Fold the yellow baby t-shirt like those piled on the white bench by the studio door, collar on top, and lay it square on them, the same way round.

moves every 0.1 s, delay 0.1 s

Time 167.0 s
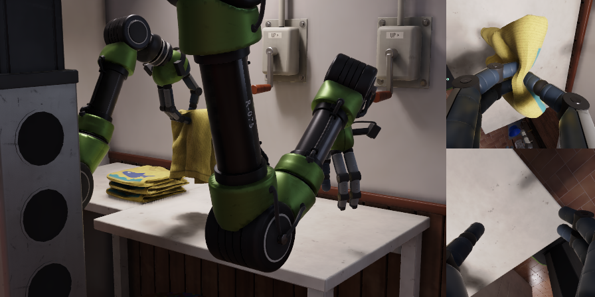C510 R551573551505600507523506403090t500446645i512553647m488553647e508567475 L477544613529593524571463560002t500509643i512491645m488489645e420567545

hold
hold
hold
hold
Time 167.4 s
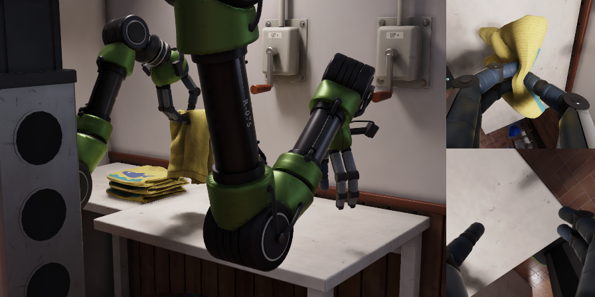C510 R551573552505600507523506403090t500446645i512553647m488553647e507567475 L477544614529593524571463560002t500509643i512491645m488489645e420567546

hold
hold
hold
hold
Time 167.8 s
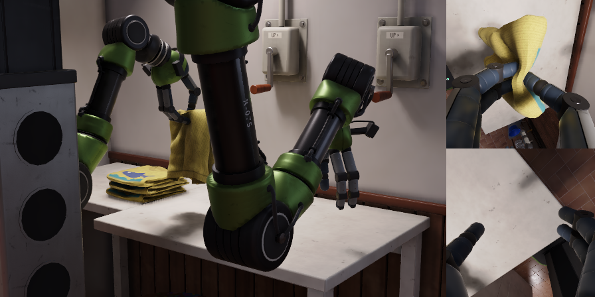C510 R551573552505600507523506403090t500446645i512553647m488553647e507567475 L477544614529593524571463560002t500509643i512491645m488489645e420567546

hold
hold
hold
hold
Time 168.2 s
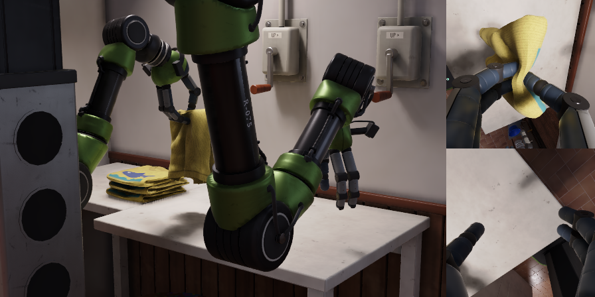C510 R551573552505600507523506403090t500446645i512553647m488553647e507567475 L477544614529593524571463560002t500509643i512491645m488489645e420567546

hold
hold
hold
hold
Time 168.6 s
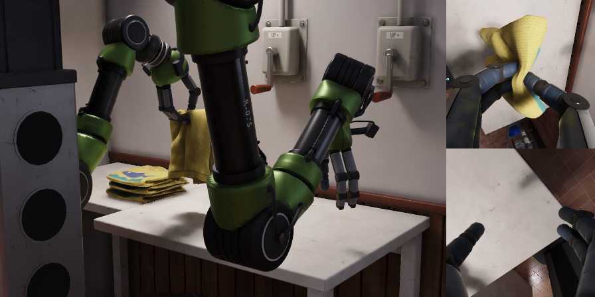C510 R551573552505600507523506403090t500446645i512553647m488553647e507567475 L477544614529593524571463560002t500509643i512491645m488489645e420567546

L494497507501500499500
L488494516502500498500
L483493523502499497500
L482492525502499497500
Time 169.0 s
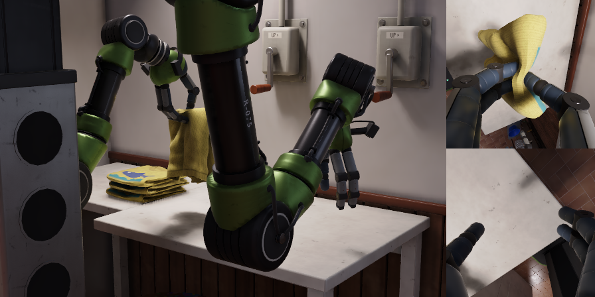C510 R551573551505600507523506403090t500446645i512553647m488553647e507567475 L475543616529592525571462560002t500509643i512491645m488489645e420567546

L482492525503499497500
L482492524503499497500
L482492524503499497500
L482492525503499497500
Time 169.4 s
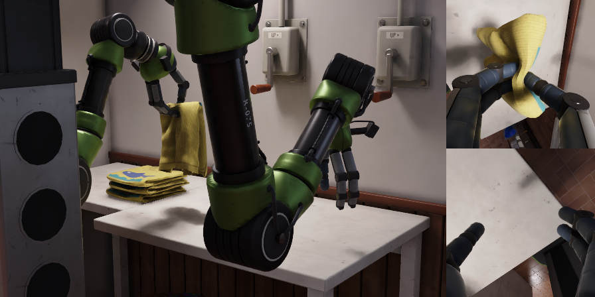C510 R551573552505600507523506403090t500446645i512553647m488553647e507567475 L469541624532591528568458559002t500509643i512491645m488489645e419566550

L483493530503499497500
L485496535503499497500
L486497538503499497500
L487497539503499497500
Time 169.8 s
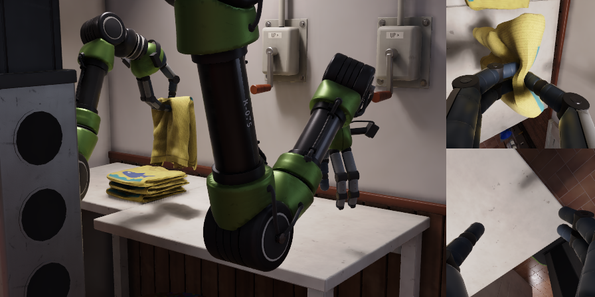C510 R551573552505600507523506403090t500446645i512553647m488553647e507567475 L464539634535589531566454559002t500509643i512491645m488489645e417565556

L487497539504499497500
L487497540504499496500
L487498540504499496500
L488498539503499496500
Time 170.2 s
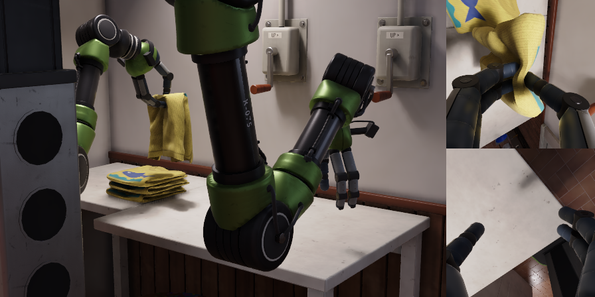C510 R551573552505600507523506403090t500446645i512553647m488553647e507567475 L460538648538586534564449557002t500509643i512491645m488489645e416563562

L492499536503499497500
L496501532503499497500
L500502529503499497500
L502503527503499497500
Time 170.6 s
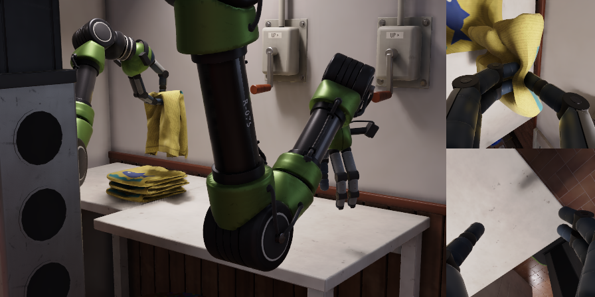C510 R551573552506600507523506403090t500446645i512553647m488553647e507567475 L457538661541583537562445556002t500509643i512491645m488489645e415561568

L502502527503499497500
L502503527503499498500
L502503527503499497500
L502503526504499497500
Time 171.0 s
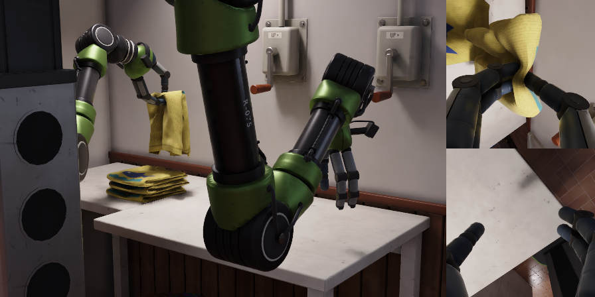C510 R551573552506600507523506403090t500446645i512553647m488553647e507567475 L457539671543581540559441555002t500509643i512491645m488489645e415559572

L503503522
L504503516503500498500
L505503512
L506504510502500498500
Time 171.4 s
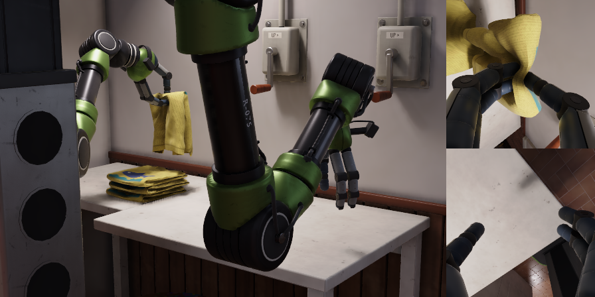C510 R551573552506600507523506403090t500446645i512553647m488553647e507567475 L458541679545578542557438554002t500509643i512491645m488489645e415557575

L506504510
L505504509
L503502506501500499500
hold
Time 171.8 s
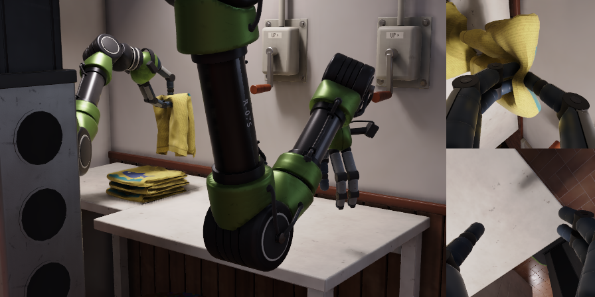C510 R551573552506600507523506403090t500446645i512553647m488553647e507567475 L460543683546577543556436553002t500509643i512491645m488489645e415556576

hold
L500499499
hold
hold
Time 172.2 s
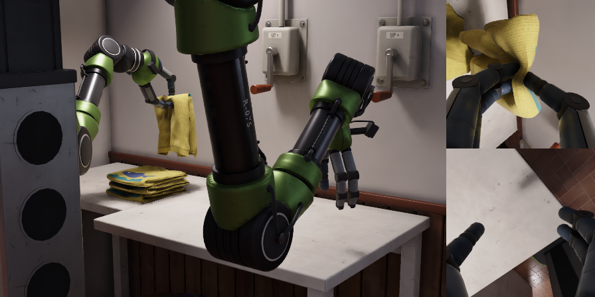C510 R551573552506600507523506403090t500446645i512553647m488553647e507567475 L461543684547577544556436552002t500509643i512491645m488489645e416556577

hold
hold
L500498498
hold
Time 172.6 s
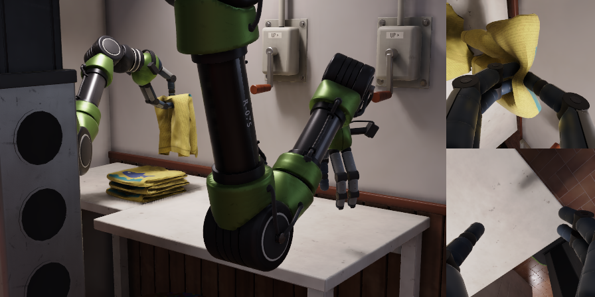C510 R551573552506600507523506403090t500446645i512553647m488553647e507567475 L461543684547577544556436552002t500509643i512491645m488489645e416556577

hold
hold
hold
hold
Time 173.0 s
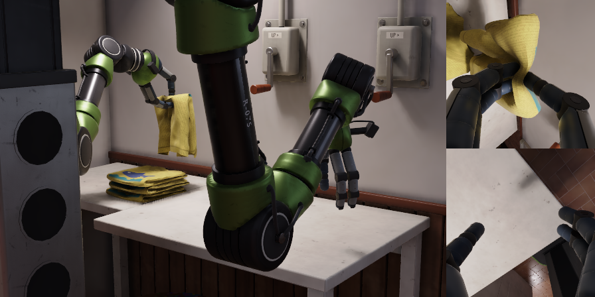C510 R551573552506600507523506403090t500446645i512553647m488553647e507567475 L461543684547577544556436552002t500509643i512491645m488489645e416556577

hold
hold
hold
hold
